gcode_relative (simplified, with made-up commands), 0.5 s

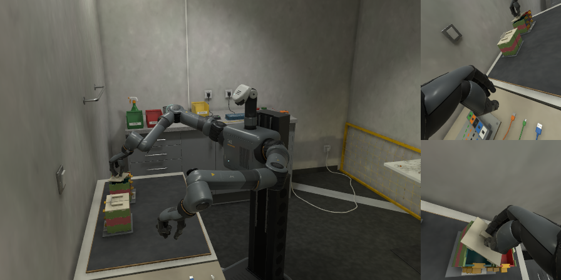R 622 -414 996, -2 0 -100, 68 -73 -2, 8, tips 16 35 123, 25 59 125, 6 59 125, -14 43 56. L 703 303 1030, 2 -11 -99, -50 86 -11, 18, tips 17 -29 123, 25 -64 125, 6 -64 125, -13 -40 67. Base. Camera 1179 1188 1681, -57 -77 -29, -80 59 -1

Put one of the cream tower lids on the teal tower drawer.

T1 G91 G1 X-0.8 Y-0.3 Z-0.6 A0.3 B-0.3 C48.5 S0.0
T2 G91 G1 X0.0 Y0.0 Z0.0 A0.0 B0.0 C0.0 S18.7
